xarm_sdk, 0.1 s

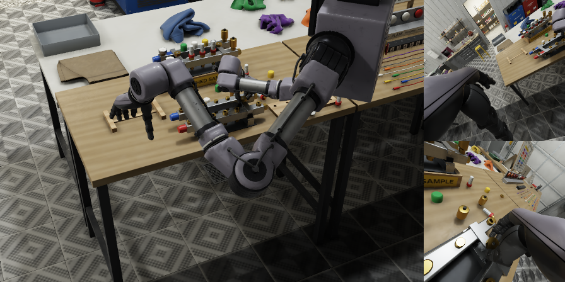R 428 -353 92, 2 0 -100, -41 -91 -1, 24, tips 15 27 124, 22 66 126, 5 65 124, -12 43 56, -28 40 51. L 480 400 458, 0 0 -100, -82 57 0, 96, tips 15 12 123, 26 -105 124, 5 -106 125, -16 -106 122, -40 -102 103. Base. Camera -134 1454 1335, 29 -74 -61, -93 -36 -1
right.set_servo_cartesian([427.8, -353.2, 92.4, -179.5, -0.8, -23.9])
right.set_gripper_position(211)
right.move_thumb(15.0, 26.8, 124.2)
right.move_index(22.1, 65.8, 125.5)
right.move_middle(5.0, 65.4, 124.5)
right.move_ring(-11.8, 42.9, 56.1)
right.move_little(-27.6, 39.5, 51.4)
left.set_servo_cartesian([480.3, 399.9, 458.1, -180.0, -0.1, -125.0])
left.set_gripper_position(850)
left.move_thumb(15.0, 12.0, 123.1)
left.move_index(25.9, -105.4, 124.4)
left.move_middle(5.0, -106.2, 125.3)
left.move_ring(-16.1, -106.3, 121.7)
left.move_little(-39.7, -102.0, 103.2)
base.move(0.0, 0.0, 0.0)

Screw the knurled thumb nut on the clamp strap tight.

right.set_servo_cartesian([427.5, -353.2, 93.1, -179.8, -0.3, -18.9])
right.set_gripper_position(212)
right.move_thumb(16.2, 27.4, 124.1)
right.move_index(22.1, 66.1, 125.2)
right.move_middle(5.0, 65.7, 124.0)
right.move_ring(-11.7, 41.7, 56.1)
right.move_little(-27.2, 38.7, 52.0)
left.set_servo_cartesian([480.1, 399.9, 458.1, -180.0, -0.2, -125.0])
left.move_thumb(15.0, 11.9, 123.1)
